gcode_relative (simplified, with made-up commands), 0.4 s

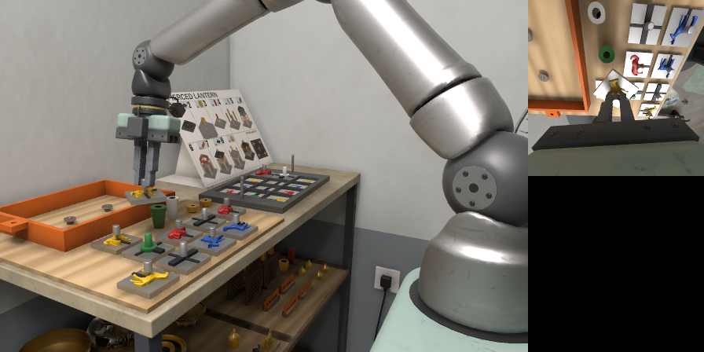R 618 -22 127, -3 21 -98, -99 -16 0, 12. Base. Camera 52 559 328, 46 -86 -24, -88 -47 1

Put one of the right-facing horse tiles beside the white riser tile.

G91 G1 X-17.2 Y-107.8 Z-0.1 A-0.3 B-0.1 C-26.9 S0.2
